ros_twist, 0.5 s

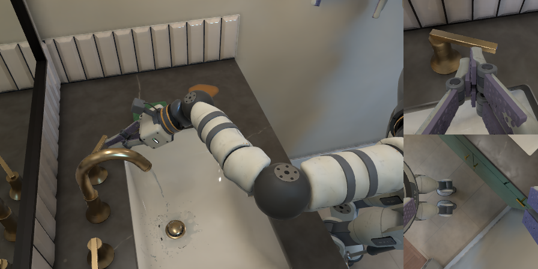R 283 -13 1097, -4 43 -90, 100 -1 -5, 120. L 632 420 859, 71 46 -53, 55 -84 0, 0. Camera 194 767 1475, 34 -58 -74, -86 -51 0

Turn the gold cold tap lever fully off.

right_twist: {linear: {x: 0.000, y: 0.000, z: 0.000}, angular: {x: 0.00, y: 0.00, z: 0.00}}
right_gripper: {position: 0.120}
left_twist: {linear: {x: 0.048, y: 0.011, z: 0.006}, angular: {x: -0.01, y: 0.00, z: 0.24}}
left_gripper: {position: 0.000}
